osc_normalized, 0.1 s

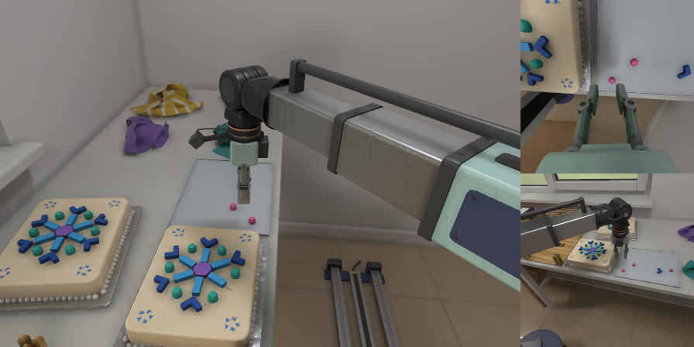R 741 91 103, 0 0 -100, 88 -47 0, 30. Base. Camera 208 379 538, 72 -44 -54, -51 -86 3

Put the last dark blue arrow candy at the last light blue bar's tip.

[0.124, -0.069, -0.010, 0.001, 0.000, 0.099, 0.38, 0.000, 0.000, 0.000]
